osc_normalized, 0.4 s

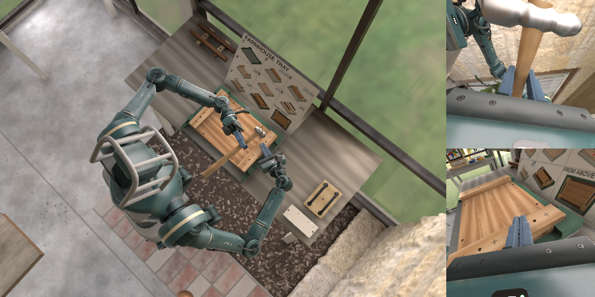R 520 -97 67, 21 93 -29, 98 -21 1, 1. L 425 -83 242, -19 -98 9, -27 14 95, 23. Base. Camera 164 -442 1744, 12 26 -96, 80 -60 -6

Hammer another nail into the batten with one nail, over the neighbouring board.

[0.011, 0.005, 0.105, 0.061, -0.025, 0.004, 0.80, 0.000, 0.000, 0.000, 0.000, 0.000, 0.000, 0.98, 0.000, 0.000, 0.000]
